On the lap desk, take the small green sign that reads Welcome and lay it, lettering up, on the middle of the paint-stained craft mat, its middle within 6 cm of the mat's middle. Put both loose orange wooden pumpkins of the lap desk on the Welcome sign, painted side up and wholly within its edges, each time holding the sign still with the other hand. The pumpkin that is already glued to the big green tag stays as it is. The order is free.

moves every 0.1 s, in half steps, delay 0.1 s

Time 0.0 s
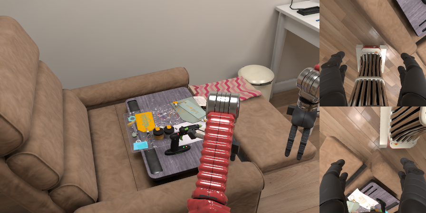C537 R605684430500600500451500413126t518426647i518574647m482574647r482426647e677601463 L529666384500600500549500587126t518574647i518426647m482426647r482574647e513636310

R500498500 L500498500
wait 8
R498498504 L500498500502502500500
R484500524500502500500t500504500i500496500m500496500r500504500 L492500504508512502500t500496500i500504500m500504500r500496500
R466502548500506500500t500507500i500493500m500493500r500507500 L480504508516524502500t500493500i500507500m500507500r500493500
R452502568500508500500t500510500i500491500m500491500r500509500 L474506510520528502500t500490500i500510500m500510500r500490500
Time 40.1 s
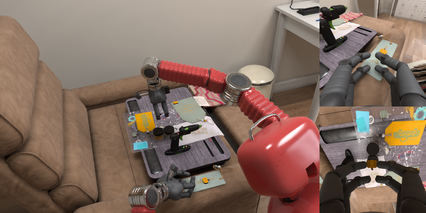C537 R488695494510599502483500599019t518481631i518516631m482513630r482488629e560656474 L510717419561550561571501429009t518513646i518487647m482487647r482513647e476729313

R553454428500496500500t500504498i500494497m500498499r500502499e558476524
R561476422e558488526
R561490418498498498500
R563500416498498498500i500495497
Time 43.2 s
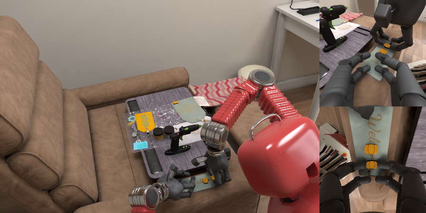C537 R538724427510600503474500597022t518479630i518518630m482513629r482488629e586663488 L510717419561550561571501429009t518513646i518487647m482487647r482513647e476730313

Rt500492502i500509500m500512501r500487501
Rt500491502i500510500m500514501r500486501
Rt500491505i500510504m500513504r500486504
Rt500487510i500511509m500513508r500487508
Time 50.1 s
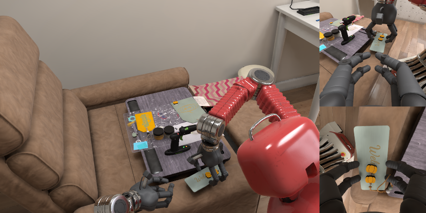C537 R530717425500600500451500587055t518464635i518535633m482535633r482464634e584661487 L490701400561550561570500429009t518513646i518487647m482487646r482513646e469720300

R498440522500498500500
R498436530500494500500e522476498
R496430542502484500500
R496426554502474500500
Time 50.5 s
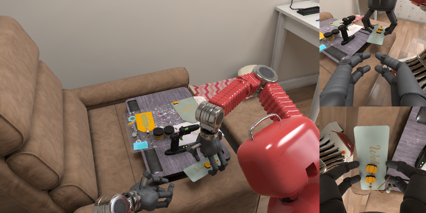C537 R529706430500600499449500586055t518464635i518535633m482535633r482464634e588657487 L490701400561550561570500429009t518513646i518487647m482487646r482513646e469720300

R494434564500468500500
R494440570500468500500
R489450578502468500500
R483464582502468500500
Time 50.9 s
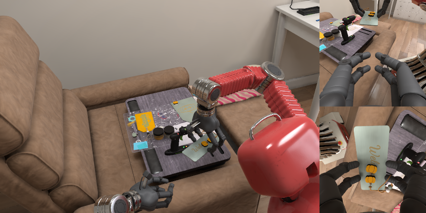C537 R527691444500600499431500572055t518464635i518535633m482535633r482464634e593655487 L490701400561550561570500429009t518513646i518487647m482487646r482513646e469720300

R481478584500468500500
R479486588502466500500e504506502
R475494588502466500500e502506502
R475498586502468500500e494510502
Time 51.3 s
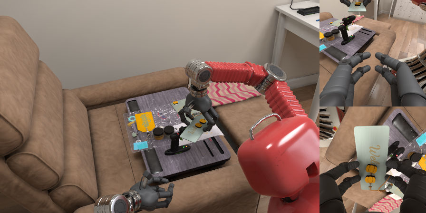C537 R523686463500600499415500552055t518464635i518535633m482535633r482464634e595657488 L490701400561550561571500429009t518513646i518487647m482487646r482513646e469720300

R475500588502468500500e492500498
R473500590502466500500e490486494
R473498588502466502500 Le498498496
R473498588502468502500
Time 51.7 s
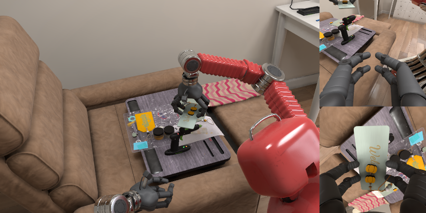C537 R517687482501600499405501530055t518464635i518535633m482535633r482464634e593657488 L490701400561550561571500429009t518513646i518487647m482487646r482513646e469721300

R475498588502468502500
R473502588502466502500
R471506586504466500500
R471508586504468500500
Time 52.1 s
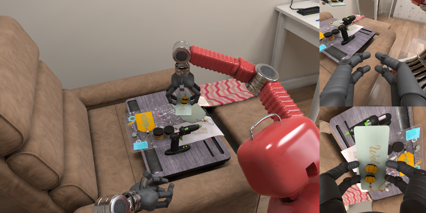C537 R512687502500600498400500505055t518464635i518535633m482535633r482464634e587657486 L490701400561550561571500429009t518513646i518487647m482487646r482513646e469720300

R469524578502468502500
R468542570502468502500
R468558558504466500500
R468572544504466500500
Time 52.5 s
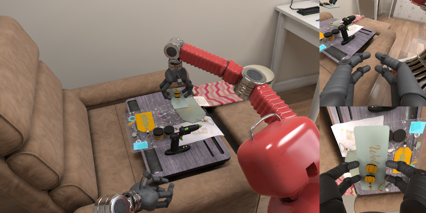C537 R505693520500600498402500481055t518464635i518535633m482535633r482464634e573658482 L490701400561550561571500429009t518513646i518487647m482487646r482513646e469720300

R470578532502474502500
R472580524502482502500
R476580516
R482578510
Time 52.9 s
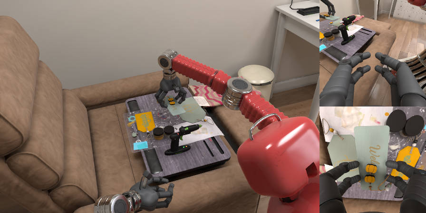C537 R499710528500600499408500461055t518464635i518535633m482535633r482464634e561666477 L490701400561550561571500429009t518513646i518487647m482487646r482513646e469720300

R488566506
R492554502
R496538498
R500526498
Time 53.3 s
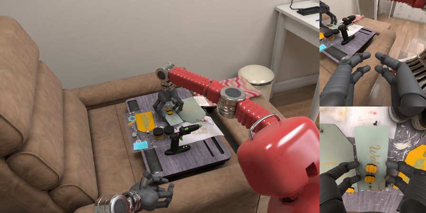C537 R496726529500600499408500460055t518464635i518535633m482535633r482464634e557673476 L490701400561550561570500429009t518513646i518487647m482487646r482513646e469720300

R502510498
R500500500
R500498500
hold
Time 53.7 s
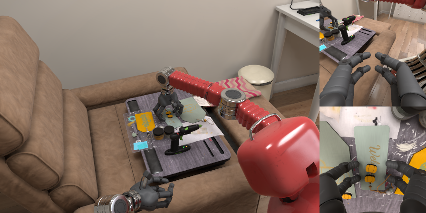C537 R495730529500600499408500460055t518464635i518535633m482535633r482464634e558675476 L490701400561550561570500429009t518513646i518487647m482487646r482513646e469720300

hold
R500500500
R500502500
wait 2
R500500500t500503501i500494500m500494500r500507499
R500498500t500494507i500505508m500505508r500497507
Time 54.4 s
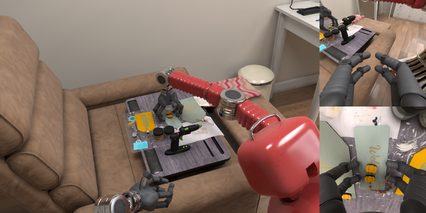C537 R495730529500600499408500460055t518464635i518535633m482535633r482464634e558676476 L490701400561550561570500429009t518513646i518487647m482487646r482513646e469720300

R500494500t500484511i500516512m500514512r500487511
R500494500t500479510i500520510m500519510r500482510
R502500502502498500500t500479506i500519506m500519506r500482506
R502502506t500482502i500516503m500516503
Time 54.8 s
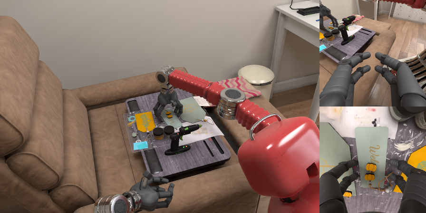C537 R495728529500600500408500460079t518454644i518549644m482548644r482452644e557675476 L490701400561550561570501429009t518513646i518487647m482487646r482513646e469720300

R504502510502500502500t500487500i500512501m500512501
R500500510504500502500t500497499i500508500m500508500
R502498510506500502500t500506501i500490501m500490501r500511501
R504496508t500515502i500475502m500475502r500522501
